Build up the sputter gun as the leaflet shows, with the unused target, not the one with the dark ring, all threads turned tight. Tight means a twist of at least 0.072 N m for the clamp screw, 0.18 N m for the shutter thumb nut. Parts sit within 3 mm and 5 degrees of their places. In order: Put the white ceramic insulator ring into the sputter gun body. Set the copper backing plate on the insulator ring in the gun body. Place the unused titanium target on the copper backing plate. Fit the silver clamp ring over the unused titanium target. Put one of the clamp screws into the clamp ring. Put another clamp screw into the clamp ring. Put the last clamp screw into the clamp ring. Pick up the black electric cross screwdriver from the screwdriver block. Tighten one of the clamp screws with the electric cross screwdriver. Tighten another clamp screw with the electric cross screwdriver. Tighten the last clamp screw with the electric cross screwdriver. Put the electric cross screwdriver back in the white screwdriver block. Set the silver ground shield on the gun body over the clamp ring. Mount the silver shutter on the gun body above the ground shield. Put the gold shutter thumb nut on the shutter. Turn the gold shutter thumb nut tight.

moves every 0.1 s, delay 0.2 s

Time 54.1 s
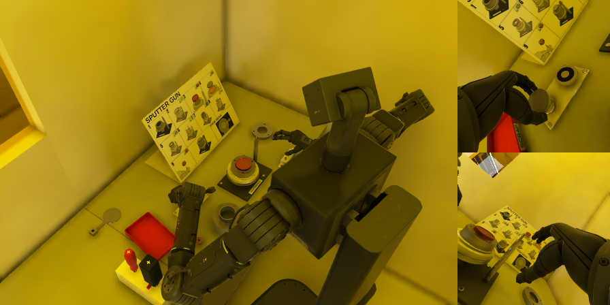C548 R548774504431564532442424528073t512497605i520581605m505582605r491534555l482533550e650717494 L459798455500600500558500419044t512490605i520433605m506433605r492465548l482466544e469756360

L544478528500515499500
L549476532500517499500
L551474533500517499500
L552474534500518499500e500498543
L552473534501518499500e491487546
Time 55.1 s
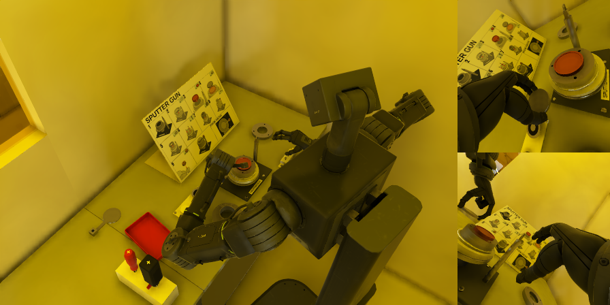C548 R548774504431564532442424528073t512497605i520581605m505582605r491534555l482533550e650717494 L494781479501600500520500402044t512490605i520433605m506433605r492465548l482466544e466752389

L537499524500516498500e503479535
L523512514500513498500
L511518506501509499500
L503515501501505499500
hold
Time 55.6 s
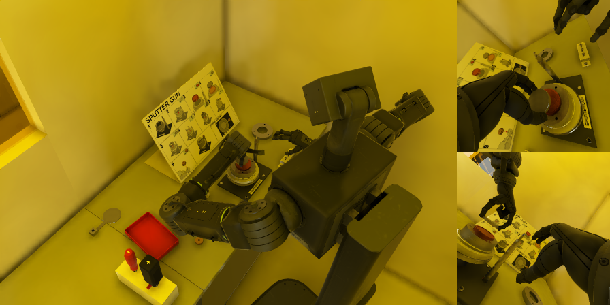C548 R548774505431564532442423528073t512497605i520581605m505582605r491534555l482533550e650717494 L511777491502600498497499400044t512490605i520433605m506433605r492465548l482466544e465741407

hold
hold
hold
hold
hold
L500502498500500501500
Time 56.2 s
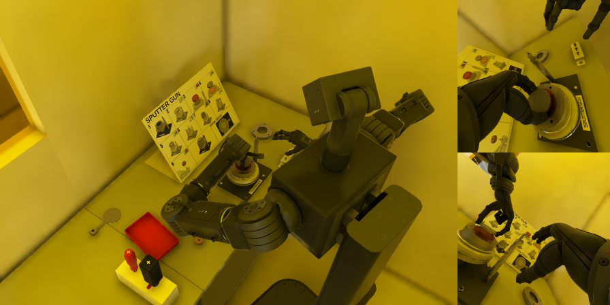C548 R548774505431564532442423528073t512497605i520581605m505582605r491534555l482533550e650717494 L512781492503600499492499400044t512490605i520433605m506433605r492465548l482466544e466742406

L500504499501500502500
L501504499
hold
hold
L500501499
hold
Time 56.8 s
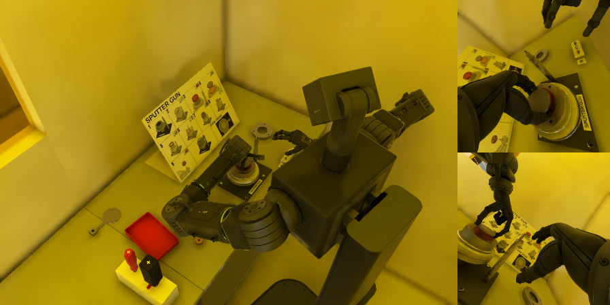C548 R548774504431564532442423528073t512497605i520581605m505582605r491534555l482533550e650717494 L512782492501600500492500400044t512490605i520433605m506434605r492465548l482466544e466742406

hold
hold
Lt501491499i499505499m500504499
Lt500499500i500500501m500501500
Lt500501500i500499500m500499500
Lt500501500i500498500m500498500
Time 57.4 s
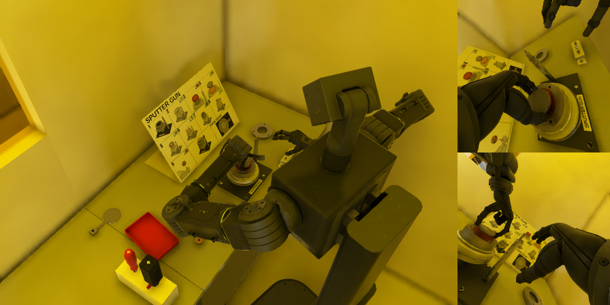C548 R548774504431564532442423528073t512497605i520581605m505582605r491534555l482533550e650717494 L512782492501600500492500400044t513490605i520433605m506434605r492465548l482466544e466742406

Lt500501500i500497500m500497500
Lt500502500i500497500m500496501
Lt500507500i500492500m500488501r500500502l500500501
Li500492500m500486501l500500503
Lt500504500m500486500r500501505l500501504
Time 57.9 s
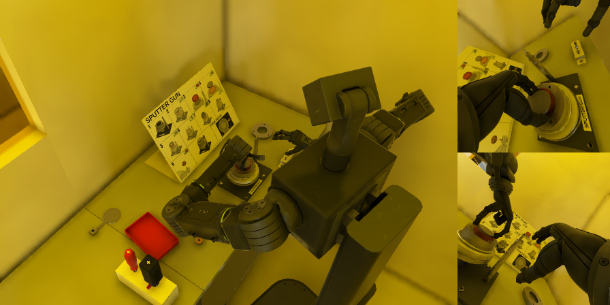C548 R548774504431564532442423528073t512497605i520581605m505582605r491534555l482533550e650717494 L512782492501600500492500400049t513494605i520430606m506433604r492465548l482466544e466742406

Lm500497500
Lm500502500r500500502
Lr500500502l500500501
R500499498 Ll500500501
Ll500500501
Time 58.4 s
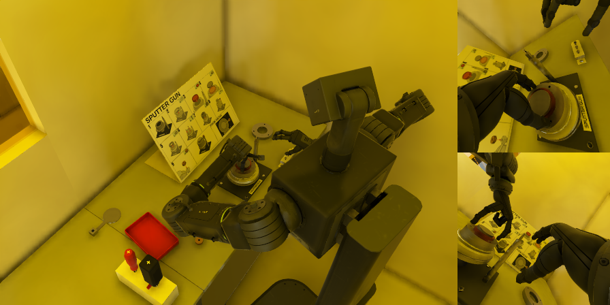C548 R548774505431564532442423528073t512497605i520581605m505582605r491534555l482533550e650717494 L512783492501600500492500400065t513499605i520422606m506420605r492466553l482467548e466742406

Lr500500502l501500501
Ll501500501
hold
L498499500l500500501
L497498502
L497498503
L499499503
L500499503
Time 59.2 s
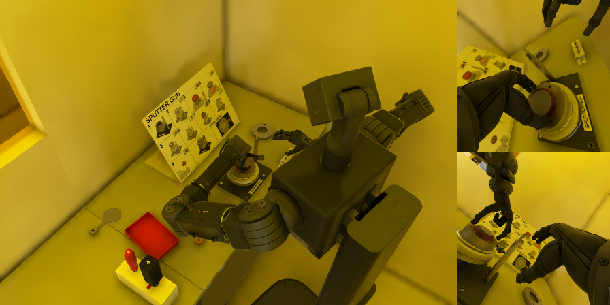C548 R548774504431564532442423528073t512497605i520581605m505582605r491534555l482533550e650717494 L512782492501600500492500400064t513499605i520422606m506422605r492466556l482467550e466742406

L501499502
hold
hold
hold
hold
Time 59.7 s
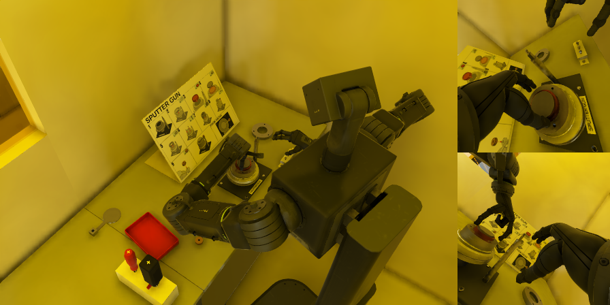C548 R548774504431564532442423528073t512497605i520581605m505582605r491534555l482533550e650717494 L512782494501600500492500400064t513499605i520422606m506422605r492466556l482467550e467742408

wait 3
L500499499e495491505
Le488476510
Le483461515
Le482451518
Le486450519
Le490448520
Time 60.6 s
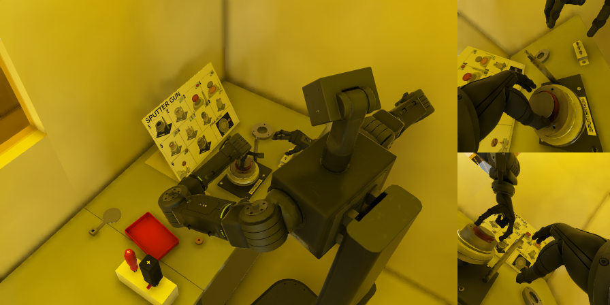C548 R548774504431564532442423528073t512497605i520581605m505582605r491534555l482533550e650717494 L512782494501600500492500400064t513499605i520422606m506422605r492466556l482467550e464736410

Le495455518
hold
hold
hold
hold
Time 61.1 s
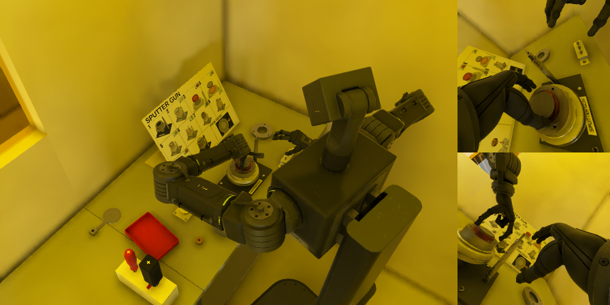C548 R548774504431564532442423528073t512497605i520581605m505582605r491534555l482533550e650717494 L512782494501600500492500400064t513499605i520422606m506422605r492466556l482467550e459717417

R497502506498502497500i500499500m500499500 L498488496500499499500
R495506516495505494500t500506500i500493500m500493500 L495477493501497497500
R492510527491508491500t500511500i500488500m500488500 L489472489502493491500
R490512534488510488500t500511500i500488500m500488500e491503507 L483475486504490486500e480495471
R488513538487512487500t500510500i500494500m500493500e488505509 L479479484505487482500
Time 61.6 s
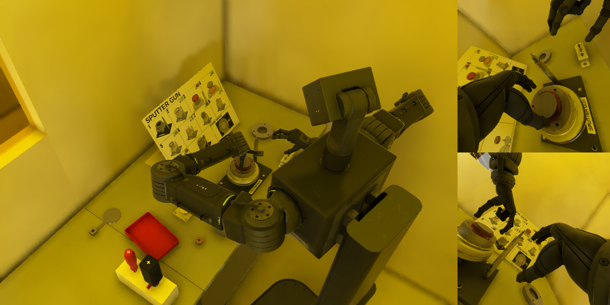C548 R547776508434568532440427532065t512500605i520577605m505578605r491534555l482533550e650718494 L511778493503600500494501400064t513499605i520422606m506422605r492466556l482467550e458715416

R487514540486512486500t500503500i500495500m500495500 L477482484505486481500
R487515540486512485500t500503500 L478483484505486481500
R488515540486512485500t500503500m500497500 L478483484505485481500
R488514541486512485500t500506499i499498499m500497499 L479483484505485481500
R488515541486512485500t500501500i500499500m500499500 L479483484505485480500
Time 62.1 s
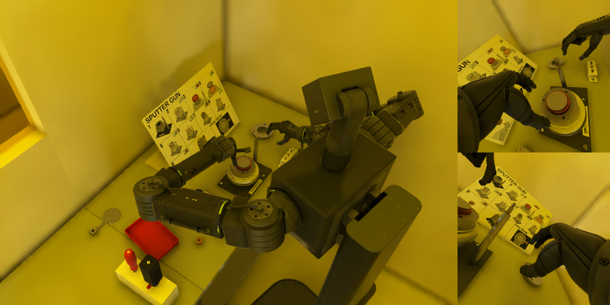C548 R543783524454585526435447554044t512510605i520566605m505567605r491534555l482533550e645720498 L503769487527596510514506401064t513499605i520422606m506422605r492466556l482467550e450715402

R488515541486513485500t500501500 L478483484506486480500
R487515541486513485500t500499500i500501500 L478483484506486480500
R487515541486512485500 L478483483506486480500
R487515541486512485500 L479484484505486481500
R488515541486512486500 L480484484505486481500
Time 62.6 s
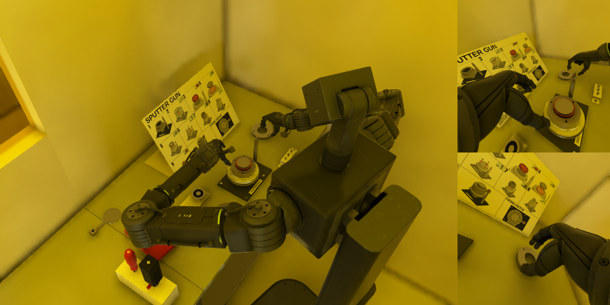C548 R539790542476596514438474574040t512513605i520565605m505565605r491534555l482533550e634724504 L495762482549584525536507407064t513499605i520422606m506422605r492466556l482467550e445718385

R488515541486512486500 L482485485505487482500
R488515541487512486500e445502515 L485488487504489485500
R489514538488511487500 L489491490503491489500e500500482
R491511531490509489500 L494494494
R494507523493507492500 L497497497501498497500
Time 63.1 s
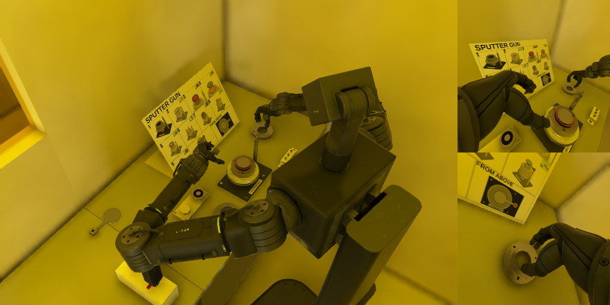C548 R534797559497600496449502586040t512513604i520566605m505565605r491534555l482533550e615726511 L487755476562567541554501416064t513499605i520422606m506422605r492466556l482467550e445720370

R497504512496505495500
hold
hold
hold
R500499499
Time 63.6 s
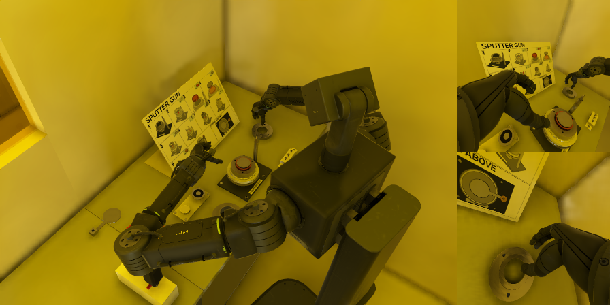C548 R532800566506599487457515589040t512513604i520566605m505565605r491534555l482533550e600726513 L486754476563564543557500417064t513499605i520422606m506422605r492466556l482467550e445720367

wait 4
L502500499
hold
hold
L501499499
hold
hold
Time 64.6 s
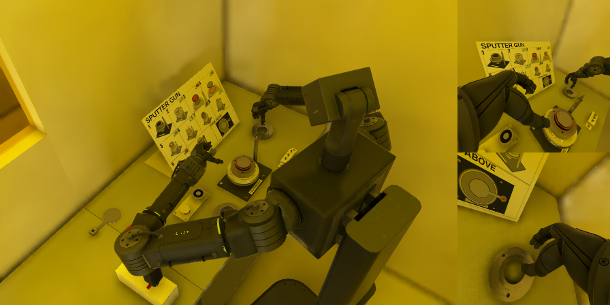C548 R532800566506599487457514589040t512513604i520566605m505565605r491534555l482533550e600727513 L486754476563564543556500417064t513499605i520422606m506422605r492466556l482467550e445720367

R501507499
R500514499
R500518499
R500517499
R501515499
R501512499
R501508499
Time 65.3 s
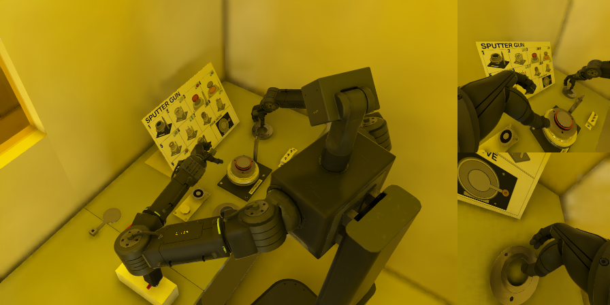C548 R532805566506599487457514589040t512513604i520566605m505565605r491534555l482533550e598729512 L486754476563564543556500417064t513499605i520422606m506422605r492466556l482467550e445720367

hold
hold
Rt500503500i500498500m500497500
Rt500505500i500495500m500495500
Rt500505500
